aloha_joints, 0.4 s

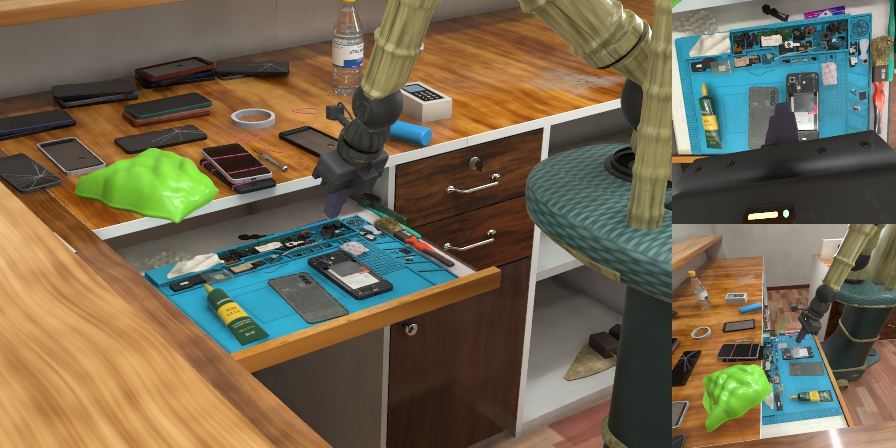R joints -66 44 -22 123 36 -4 8, 419 323 131, 42 6 -91, 15 -99 0, 0. Torso joints 613. Camera -934 1242 869, 75 -51 -42, -56 -83 1
[-1.160, 0.767, -0.381, 2.142, 0.628, -0.067, 0.139, 0.00, 0.613]

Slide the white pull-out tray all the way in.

[-1.373, 0.826, -0.331, 2.255, 0.760, -0.239, 0.254, 0.00, 0.613]
